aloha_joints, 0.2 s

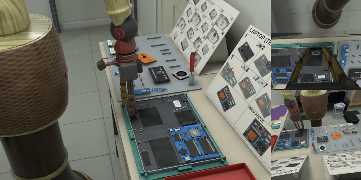R joints 24 20 49 99 1 11 -31, 423 -176 917, 1 0 -100, -10 100 0, 55. Torso joints 412. Camera 383 -1005 1539, 6 82 -56, 99 -10 -5
[0.424, 0.355, 0.853, 1.733, 0.019, 0.191, -0.537, 0.42, 0.412]

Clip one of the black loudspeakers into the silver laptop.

[0.432, 0.379, 0.861, 1.717, 0.026, 0.177, -0.552, 0.37, 0.412]
